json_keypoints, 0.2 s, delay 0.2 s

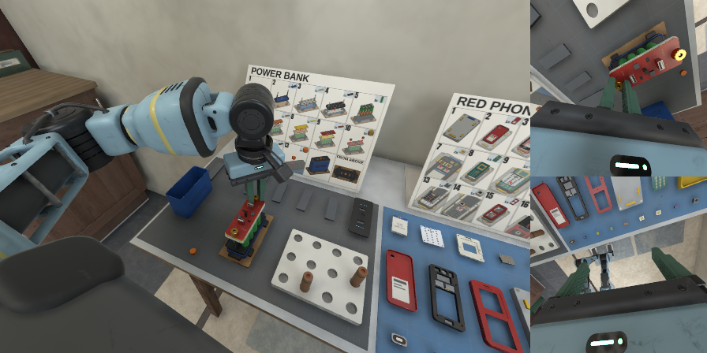R 371 -313 228, 0 0 -100, 0 -100 0, 110. L 484 213 97, 0 1 -100, -78 63 1, 14. Base. Head 28 43. Camera 203 39 466, 64 34 -68, 47 -88 0
{"right": {"points": [371.2, -313.0, 348.4, 371.2, -247.9, 228.5, 370.9, -377.9, 228.4]}, "left": {"points": [483.8, 212.2, 216.6, 470.7, 224.0, 96.8, 496.9, 202.9, 96.5]}, "base": [0.0, 0.0, 0.000], "head": [0.490, 0.752]}

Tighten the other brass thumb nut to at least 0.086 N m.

{"right": {"points": [371.3, -313.0, 348.5, 371.3, -247.8, 228.6, 371.0, -377.8, 228.4]}, "left": {"points": [484.3, 213.1, 216.6, 484.2, 228.0, 96.7, 484.8, 200.3, 96.5]}, "base": [0.0, -0.2, 0.000]}
